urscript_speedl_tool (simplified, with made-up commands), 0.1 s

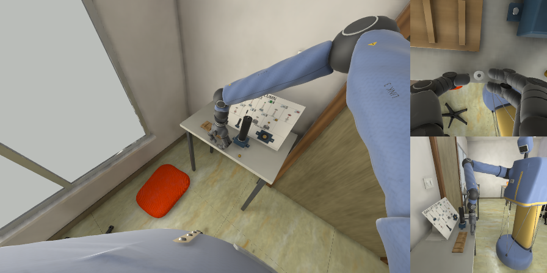R 86 709 574, 0 100 0, 76 -1 -65, 32, tips 0 -28 159, 15 27 160, -15 27 160. Base. Camera 723, 0 74 67, 100 0 0

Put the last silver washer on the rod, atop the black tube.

speedl(in_tool([-0.001, 0.005, 0.023, 0.00, 0.00, 0.00]), a=5)
rq_move(201)
set_thumb([0.000, 0.000, 0.000])
set_index([0.000, 0.000, 0.000])
set_middle([0.000, 0.000, 0.000])
set_base([0.000, 0.000, 0.00])
